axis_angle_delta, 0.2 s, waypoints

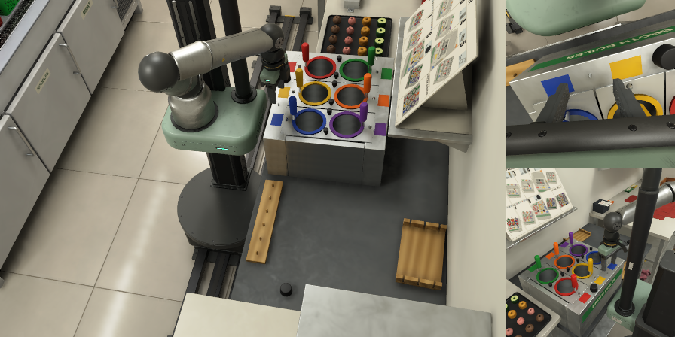R 21 290 251, -1 0 -100, -98 18 1, 57. Base. Camera 1207 606 1501, -56 -21 -80, -21 97 -11

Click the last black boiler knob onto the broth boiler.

position: 6.3 0.1 0.1; rotation: -0.04 -0.06 -1.00 6.5
